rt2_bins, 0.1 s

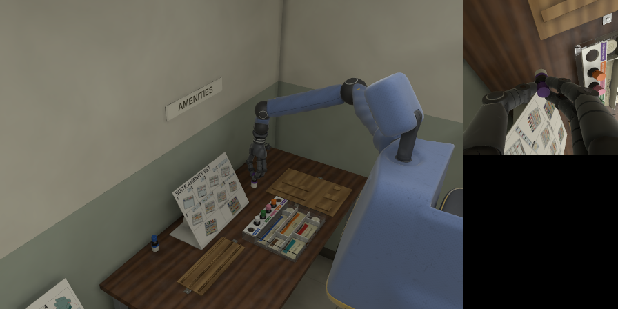R 817 -518 140, 2 17 -99, -92 39 5, 13, tips 0 -17 176, 15 18 178, -15 18 178. Base. Camera -95 1083 1365, 47 -72 -52, -84 -55 0

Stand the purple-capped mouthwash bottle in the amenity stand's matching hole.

0 109 129 128 126 129 142 255 128 128 128 128 128 128 128 128 128 128 128 128
